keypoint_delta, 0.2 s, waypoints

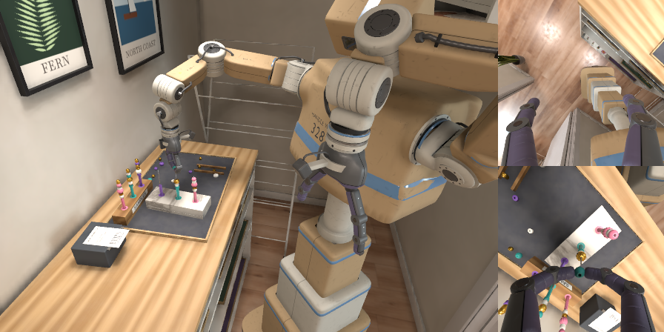R -245 629 925, 0 100 0, 52 0 -85, 11, tips 0 -16 130, 0 11 131. L 152 365 403, 0 100 0, -49 0 87, 126, tips 0 75 146, 0 -74 147. Base. Camera 806, 2 54 84, 100 -4 0

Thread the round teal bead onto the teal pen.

R501507499506499491495499509t500502499i500495498 L500500500500500500500500500 B500500500
